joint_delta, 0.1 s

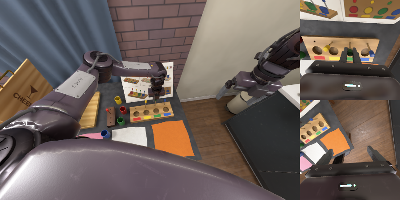R joints -28 135 37 115 -71 34 146, 438 -266 405, 0 0 -100, 0 -100 0, 110. L joints 84 13 -112 66 -66 4 -14, 542 81 113, -1 0 -100, 36 -93 -1, 15. Torso joints 855. Base. Camera 125 16 753, 53 14 -84, 25 -97 0

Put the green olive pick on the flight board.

L495498498496504498499494 B500500500
